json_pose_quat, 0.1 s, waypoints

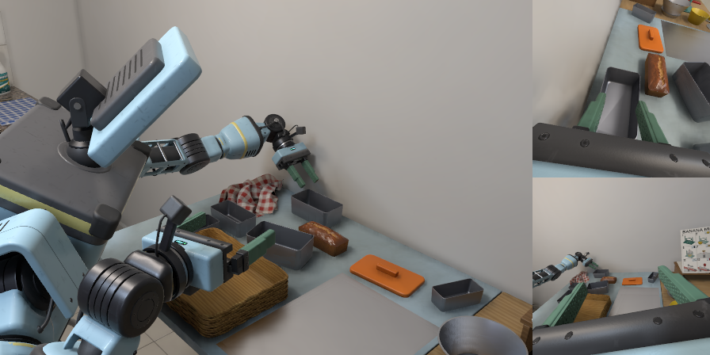R 395 -263 426, 56 83 -7, 83 -56 6, 110. L 595 582 112, 51 -61 -61, -77 -64 0, 48. Base. Camera 426 -931 809, 2 91 -41, 100 -3 0
{"right": {"position": [0.395, -0.263, 0.426], "rotation": [0.302, -0.635, -0.362, -0.612], "gripper": 0.110}, "left": {"position": [0.595, 0.582, 0.112], "rotation": [0.186, 0.812, -0.381, 0.402], "gripper": 0.048}, "base": [0.000, 0.000, 0.000]}

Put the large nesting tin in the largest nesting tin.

{"left": {"rotation": [0.184, 0.814, -0.379, 0.401]}}
